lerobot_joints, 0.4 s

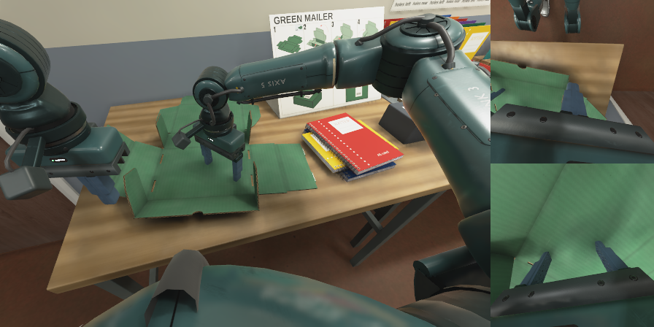R joints 101 20 -108 92 -80 76 -60, 464 -49 15, 0 0 -100, 77 64 0, 85. L joints 117 45 -103 124 109 -85 65, 350 149 118, 0 0 -100, 18 98 0, 0. Torso joints 268. Base. Head -14 46. Camera 106 -20 397, 67 -17 -72, -24 -97 0
{"right_j1.pos": 100.6, "right_j2.pos": 19.7, "right_j3.pos": -107.5, "right_j4.pos": 91.8, "right_j5.pos": -80.0, "right_j6.pos": 75.9, "right_j7.pos": -60.3, "right_grip.pos": 77, "left_j1.pos": 116.9, "left_j2.pos": 45.0, "left_j3.pos": -103.0, "left_j4.pos": 123.8, "left_j5.pos": 109.3, "left_j6.pos": -85.3, "left_j7.pos": 65.1, "left_grip.pos": 0, "t1.pos": 267.8, "forward.pos": 0.0, "left.pos": 0.0, "turn_left.pos": 0.0, "pan.pos": -14.0, "tilt.pos": 46.2}

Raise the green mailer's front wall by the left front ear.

{"right_j1.pos": 99.6, "right_j2.pos": 19.7, "right_j3.pos": -108.1, "right_j4.pos": 91.8, "right_j5.pos": -80.7, "right_j6.pos": 74.8, "right_j7.pos": -60.4, "right_grip.pos": 77, "left_j1.pos": 113.6, "left_j2.pos": 44.3, "left_j3.pos": -104.8, "left_j4.pos": 124.1, "left_j5.pos": 105.2, "left_j6.pos": -82.6, "left_j7.pos": 66.5, "left_grip.pos": 0, "t1.pos": 267.1, "forward.pos": -0.1, "left.pos": 0.0, "turn_left.pos": 0.0, "pan.pos": -13.9, "tilt.pos": 46.0}
